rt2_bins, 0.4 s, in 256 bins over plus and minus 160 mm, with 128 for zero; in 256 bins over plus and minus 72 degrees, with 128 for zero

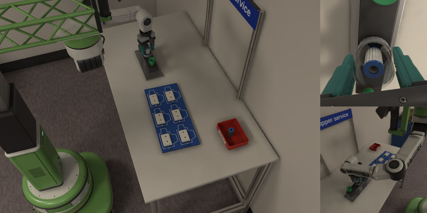R 653 401 114, 0 0 -100, -94 -34 0, 59. Base. Camera 395 -985 1348, 14 60 -79, 96 -27 -4

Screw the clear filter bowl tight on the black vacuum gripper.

0 128 128 128 128 128 216 94 128 128 128
